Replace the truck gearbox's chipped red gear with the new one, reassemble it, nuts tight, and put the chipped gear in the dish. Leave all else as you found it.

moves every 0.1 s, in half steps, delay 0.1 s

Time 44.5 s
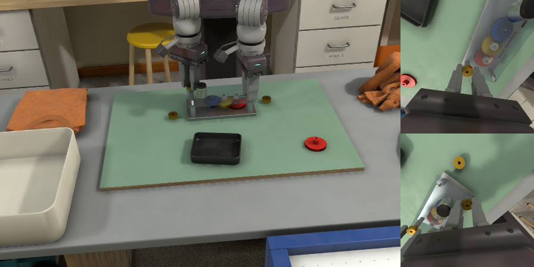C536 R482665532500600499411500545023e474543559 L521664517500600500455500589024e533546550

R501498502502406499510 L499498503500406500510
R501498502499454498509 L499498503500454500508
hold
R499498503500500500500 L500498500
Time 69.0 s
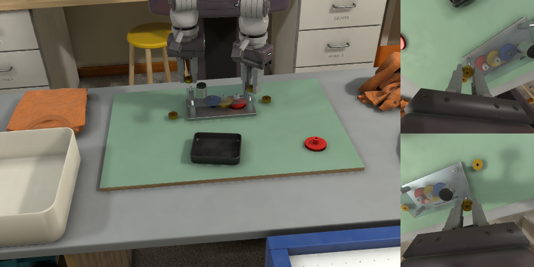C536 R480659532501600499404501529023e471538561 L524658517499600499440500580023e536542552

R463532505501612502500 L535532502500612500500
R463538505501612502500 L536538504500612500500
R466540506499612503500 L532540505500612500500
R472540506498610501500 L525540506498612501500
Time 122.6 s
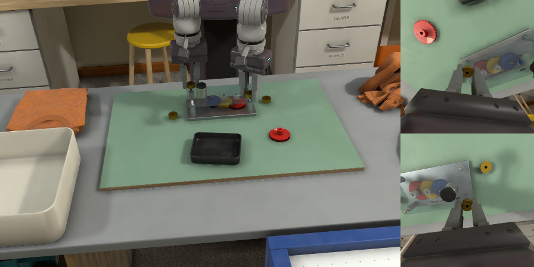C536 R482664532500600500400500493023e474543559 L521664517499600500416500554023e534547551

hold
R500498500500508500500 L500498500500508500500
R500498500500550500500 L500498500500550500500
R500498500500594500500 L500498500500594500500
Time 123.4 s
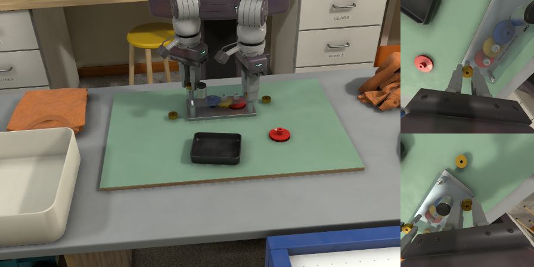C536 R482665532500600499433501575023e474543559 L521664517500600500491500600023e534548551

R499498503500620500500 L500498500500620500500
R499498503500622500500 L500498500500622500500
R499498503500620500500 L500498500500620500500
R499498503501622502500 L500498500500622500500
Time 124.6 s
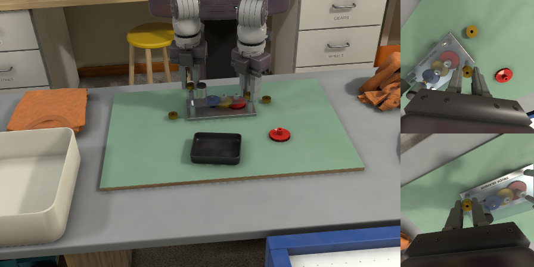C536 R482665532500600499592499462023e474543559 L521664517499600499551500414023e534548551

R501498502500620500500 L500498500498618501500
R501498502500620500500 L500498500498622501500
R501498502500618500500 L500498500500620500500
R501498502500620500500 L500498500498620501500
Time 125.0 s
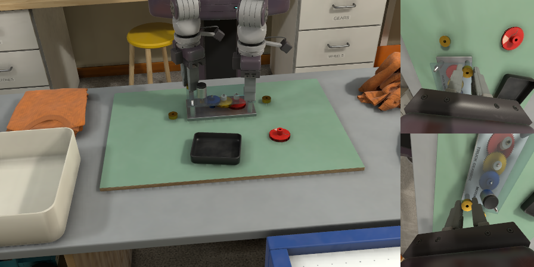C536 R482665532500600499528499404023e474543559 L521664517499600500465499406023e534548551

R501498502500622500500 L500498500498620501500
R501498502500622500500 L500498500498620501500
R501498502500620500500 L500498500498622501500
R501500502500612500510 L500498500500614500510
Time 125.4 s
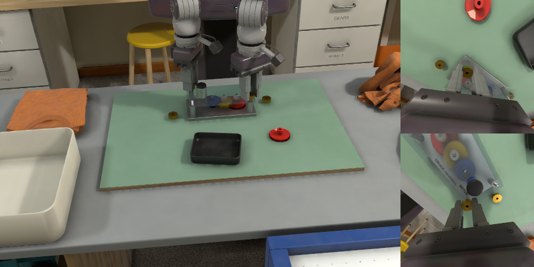C536 R482665532500600499442500418023e474543559 L521664517499600500405499469023e534548551

R501500502500572500509 L500498500500572500509
R501498502500526500500
hold
R501498502500492500500 L500498504498492501500
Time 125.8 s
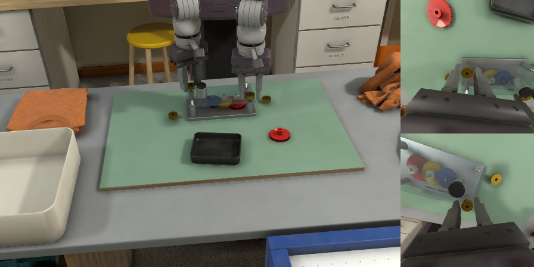C536 R482665532500600500413500450032e474543559 L521664516500600500401500512032e534548551

R501496502500450500500 L499496503498450501500
R499494503500404500500 L501494502500404500500
R499494503500384500500 L501494502500384500500
R500496500500378500500 L501496502500380500500
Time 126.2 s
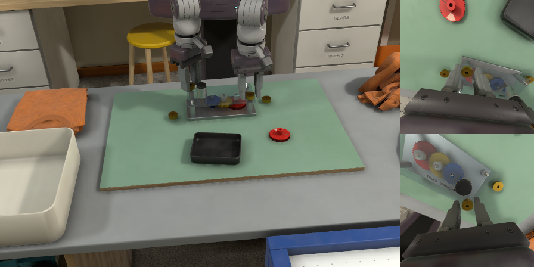C536 R482664532500600500446500416032e474543560 L521664517499600499406499465032e534547551

R500498500500380500500 L501498502500380500500
R501498502500380500500 L501498502500378500500
R501498502500380500500 L499498503500378500500
R501498502499378498500 L499498503500380500500
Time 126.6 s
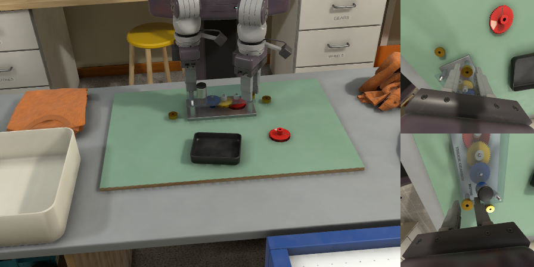C536 R482664532500600499531499405032e474543560 L521664517499600499469499405032e534547551

R499498503502378499500 L500498500500380500500
R498498501500380500500 L500498500500378500500
R500498500500382500500 L501498502500382500500
R501498502500380500500 L501498502500380500500
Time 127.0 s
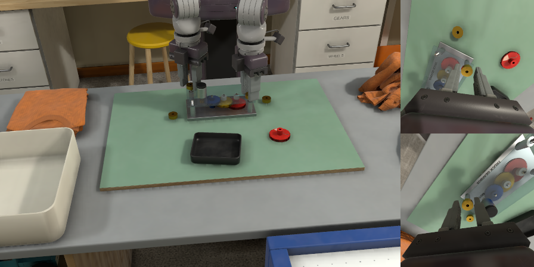C536 R482664532500600499594499465032e474543560 L521663516500600499555499416032e534547551

R501498502500378500500 L501498502500378500500
R501498502500378500500 L501498502500380500500
R501498502500380500500 L499498503500380500500
R501498502500380500500 L499498503500378500500
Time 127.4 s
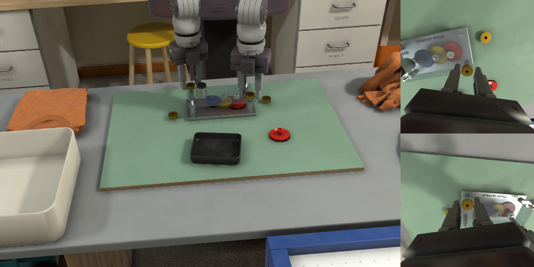C536 R482664532500600499585500552032e474543560 L521663517500600499600500491032e534547551

R499498503500380500500 L501498502500380500500
R499500503500378500500 L501500502500378500500
R500500500500380500500 L501500502498380501500
R500502500500378500500 L501502502498380501500
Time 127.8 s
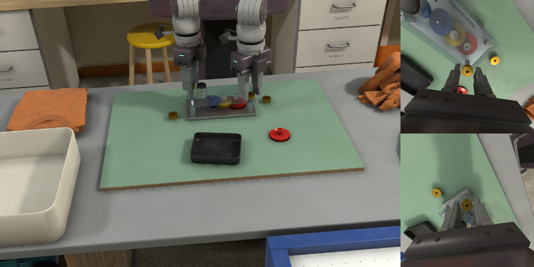C536 R482664532500600500513500599032e474543559 L521664517500600500569500572032e534547551

R501502502500380500500 L501502502500380500500
R501502502500380500500 L499502503500378500500
R501500502499380498500 L498500501500380500500
R499498503499386498487 L501498502500388500487
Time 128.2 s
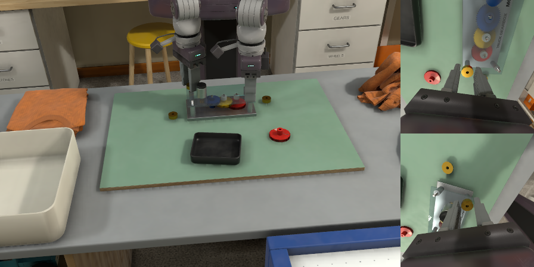C536 R482665532500600500431500572032e474543559 L521664517500600500487500599032e534548551

R499498503500428500500 L501496502500430500500
L500498500498474501500
hold
R501498502500508500494 L500498500500508500494
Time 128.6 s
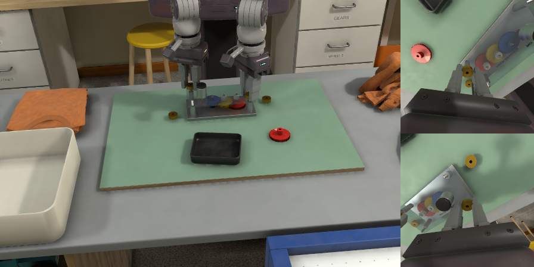C536 R482665532500600500407500536025e474543559 L521664517499600500447500585025e534548551

R501498502500550500500 L500498500500550500500
R501498502500596500500 L500498500498596501500
R501498502500616500500 L500498500498618501500
R501498502500620500500 L500498500500622500500
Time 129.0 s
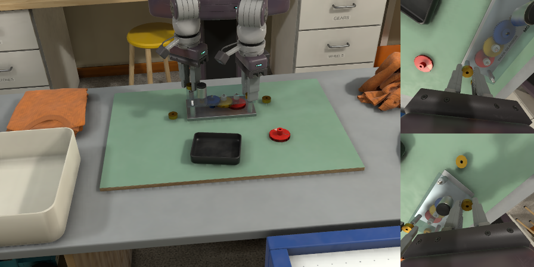C536 R482665532501600500434501575025e474543559 L521664517500600500491500600025e534548551

R501498502501620502500 L501498502500620500500
R501498502501622502500 L501498502498620501500
R501498502500622500500 L501498502500622500500
R501498502500620500500 L501498502500620500500
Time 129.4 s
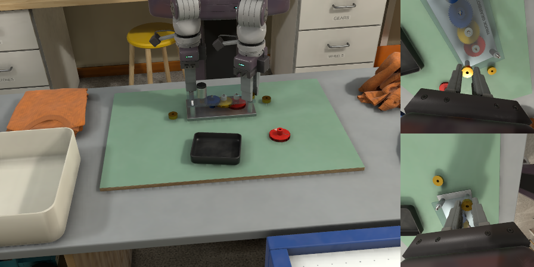C536 R482665532500600500517500599025e474543559 L521664517500600499572501569025e534548551

R501498502500620500500 L501498502500620500500
R501498502500622500500 L501498502500622500500
R501498502500620500500 L501498502500620500500
R501498502500618500500 L501498502500620500500
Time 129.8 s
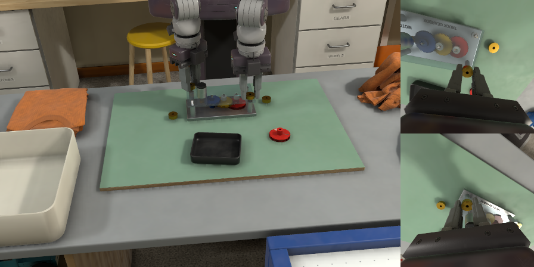C536 R482665532500600500587500548025e474543559 L521664517500600499599500487025e534548551

R501498502500622500500 L501498502500622500500
R501498502500620500500 L501498502500620500500
R501498502500622500500 L501498502500622500500
R501498502500622500500 L501498502500620500500
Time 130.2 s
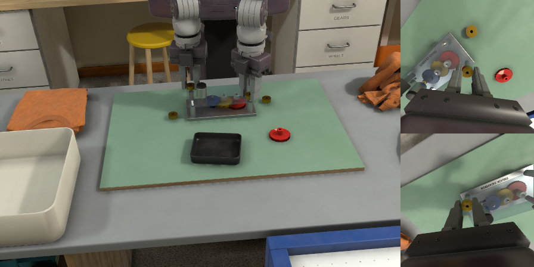C536 R482665532500600499593499462025e474543559 L521664517500600499551500414025e534548551

R501498502500622500500 L501498502500620500500
R501498502500618500500 L501498502500620500500
R501498502501620502500 L501498502500622500500
R501498502501620502500 L501498502500620500500
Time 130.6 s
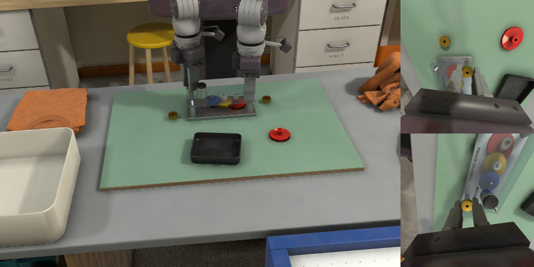C536 R482665532500600499527499404025e474543559 L521664517500600499464499407025e534548551

R501500502500620500500 L501498502500618500500
R501500502500620500500 L501498502500620500500
R501500502500620500500 L501498502500622500500
R501500502500614500500 L500498500500614500500
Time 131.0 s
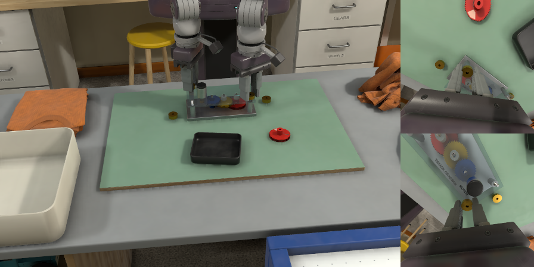C536 R482665532500600500442500418025e474543559 L521664517499600499405499469025e534548551

R501500502500572500500 L500498500500570500500
L500498500500524500500
L500498500500504500500
R501498502500500500500
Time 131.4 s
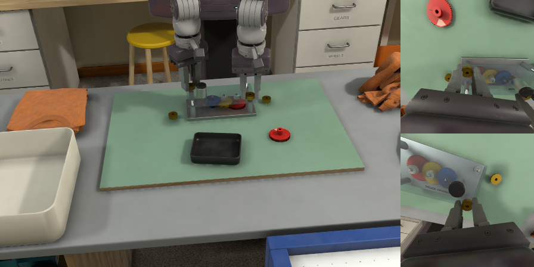C536 R482665532500600500414500450025e474543559 L521664517499600500401499511025e534548551

hold
hold
R501498502500500500510 L500498500500500500510
R501498502500500500507 L500498500500500500507
hold
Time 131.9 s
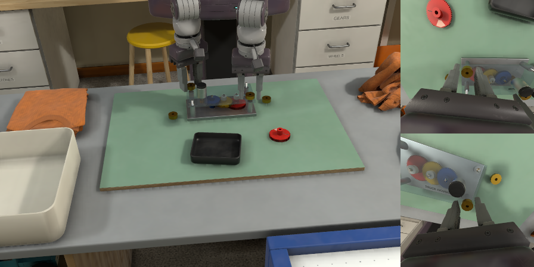C536 R482665532500600500414500450032e474543559 L521664516499600500401499512032e534548551

hold
R499498503500492500500 L500498504498492501500
R499496503500450500500 L500496504500450500500
R501494502500406500500 L501494502500406500500
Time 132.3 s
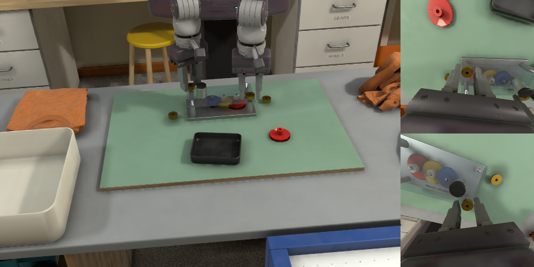C536 R482665532500600500422500437032e474543559 L521664517499600500400499496032e534548551

R501494502500384500500 L500494500500384500500
R501498502499380498500 L501496502500380500500
R498498501499382498500 L501498502500380500500
R499498503500382500500 L501498502500380500500
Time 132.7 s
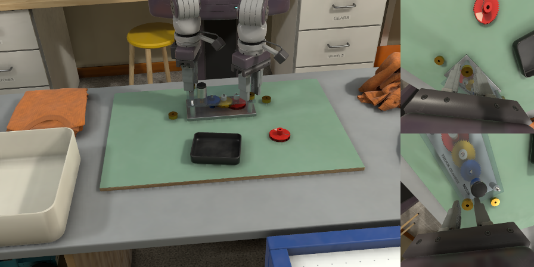C536 R482664532500600499499499400032e474543559 L521664517499600499439499421032e534547551

R501498502500380500500 L499498503500380500500
R501498502500380500500 L499498503502382499500
R500498500500378500500 L501498502502380499500
R501500502500378500500 L500498500500378500500
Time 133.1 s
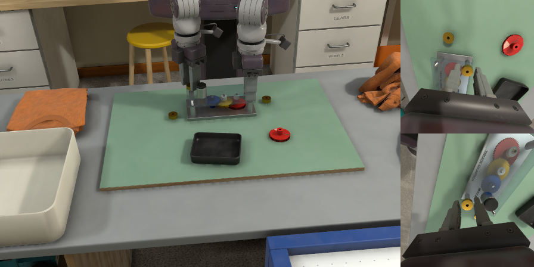C536 R482664532500600499577499436032e474543559 L521663517499600499524500403032e534547551

R501500502500380500500 L501498502500378500500
R499498503500380500500 L501498502500380500500
R499498503500378500500 L501498502500378500500
R501498502500378500500 L499498503500378500500
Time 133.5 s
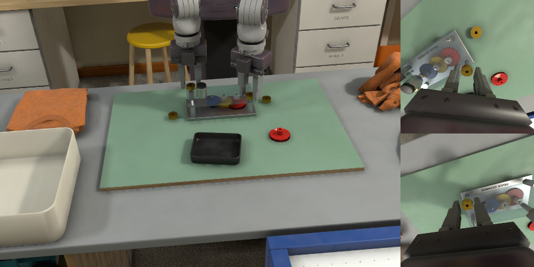C536 R482664532500600499598500520032e474543559 L521663516499600499591500458032e534547551

R501498502500378500500 L499498503500380500500
R501498502500382500500 L501498502500382500500
R499498503500382500500 L501500502500380500500
R499498503500378500500 L501500502500378500500
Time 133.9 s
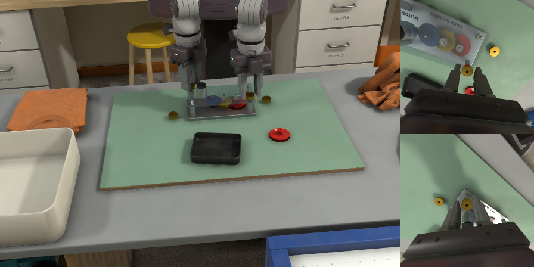C536 R482664532500600500545500589032e474543559 L521663517500600499589500545032e534547551

R500498500500378500500 L501498502500380500500
R500498500500380500500 L501498502500380500500
R501500502500382500500 L501500502500380500500
R501502502500382500500 L499502503500380500500
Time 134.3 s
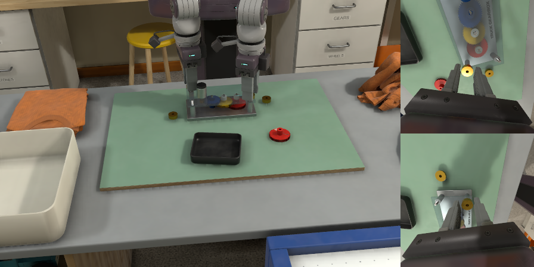C536 R482664532500600500458500591032e474543559 L521664517500600500520500598032e534547551

R501502502499380498500 L499502503500382500500
R499502503499380498500 L501500502500382500500
R499500503498382501500 L500498500500380500500
R500498500498386501487 L498498501499386498487
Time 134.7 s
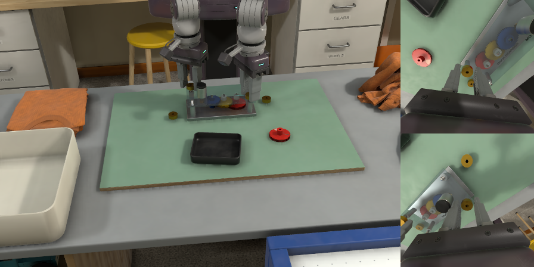C536 R482665532500600500403500524032e474543559 L521664517499600500436499577032e534548551

R501498502500430500500 L499498503499430498500
R501498502500474500500 L501498502498474501500
hold
R501498502500508500500 L501498502500510500500
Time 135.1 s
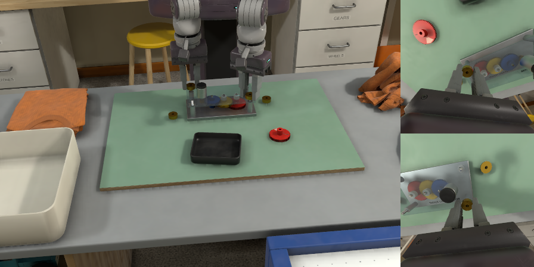C536 R482665532500600499400500492025e474543559 L521664517499600499415500553024e534547551

R501498502500550500500 L501498502500552500500
R501498502500596500500 L501498502500594500500
R501498502500616500500 L501500502500614500500
R501498502500620500500 L501500502500620500500
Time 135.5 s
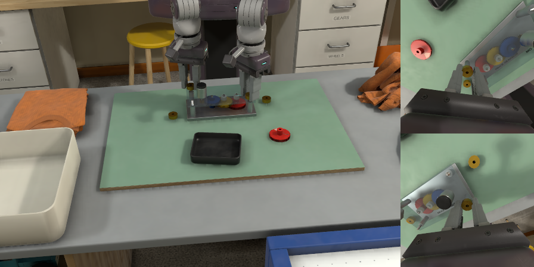C536 R482665532500600500413500549025e474543559 L521664517500600500459500591024e534547551

R499498503500620500500 L501500502500620500500
R499498503500620500500 L501500502500620500500
R499498503500620500500 L501500502500620500500
R499498503500620500500 L501500502500620500500
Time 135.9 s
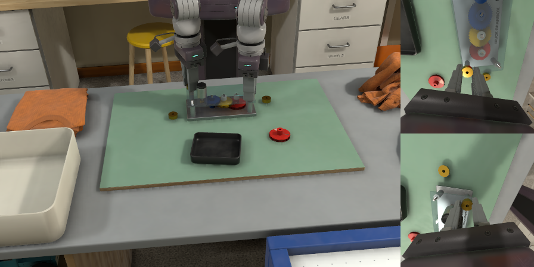C536 R482665532501600500483501599025e474543559 L521664517500600500546500589024e534547551

R499498503500620500500 L501500502500620500500
R499498503501622502500 L500500500500622500500
R499498503501620502500 L500500500500620500500
R499498503500620500500 L500500500498620501500
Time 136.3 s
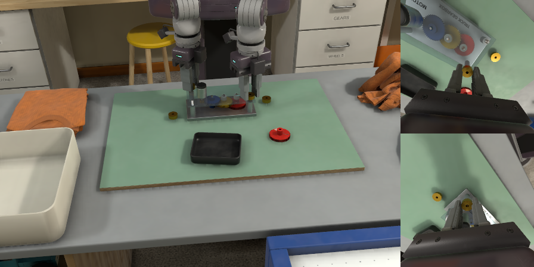C536 R482665532500600500567500575025e474543559 L521664517500600500598500520024e534548551

R499498503500620500500 L500500500498620501500
R499498503500622500500 L500500500500622500500
R499498503500622500500 L500500500500622500500
R499498503500622500500 L500500500500622500500
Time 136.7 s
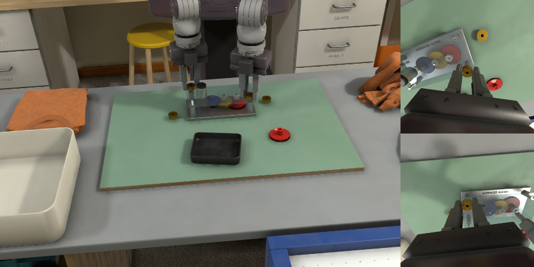C536 R482665532500600499600500494025e474543559 L521664517500600499577500436024e534547551

R499498503500620500500 L500500500500620500500
R501498502500622500500 L498500501500622500500
R501498502500620500500 L498500501498620501500
R501498502500620500500 L498500501498620501500
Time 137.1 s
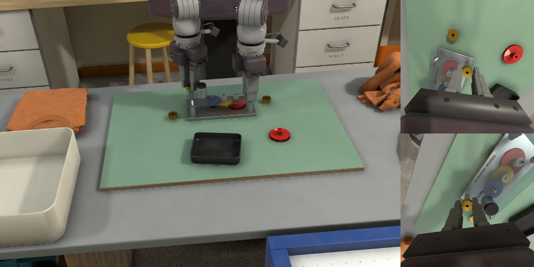C536 R482665532500600499558499418025e474543559 L521664517500600499497499400024e534548551

R501498502500620500500 L498500501500620500500
R501500502500620500500 L499500503500620500500
R501500502500620500500 L499500503500620500500
R501500502500612500510 L499500503500612500510
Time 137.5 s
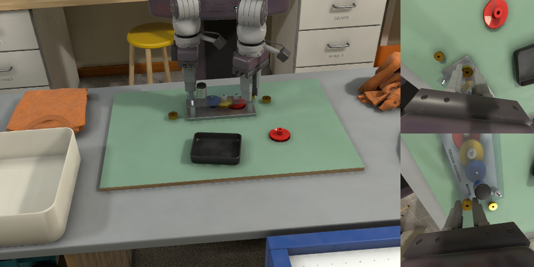C536 R482665532500600499473499404025e474543559 L521664517500600499421499439024e534548551

R501498502500572500507 L501500502500572500508
hold
hold
R501498502500492500500 L499496503500492500500
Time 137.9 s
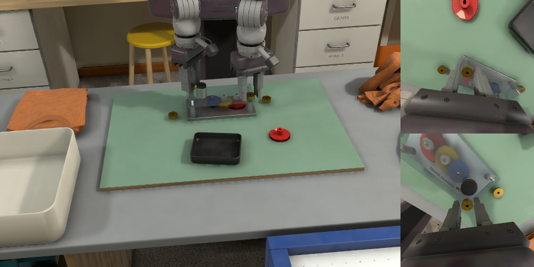C536 R482665532500600500444500417032e474543559 L521664517500600500405500467032e534548551

R501496502500450500500 L498494501500450500500
R499494503500404500500 L500492500500404500500
R499494503500384500500 L501494502498384501500
R501496502500380500500 L501498502500378500500
